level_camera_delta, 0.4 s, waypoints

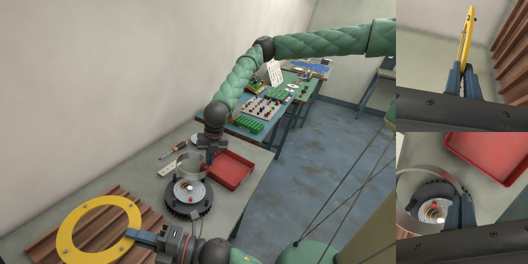R 93 526 622, 1 100 0, 100 -1 8, 2. L -113 484 283, -97 1 22, 1 100 0, 7. Base. Camera 658, 5 53 84, 100 -9 0

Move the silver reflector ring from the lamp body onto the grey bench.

R506503658500500500498 L500499500500500501493 B500500500
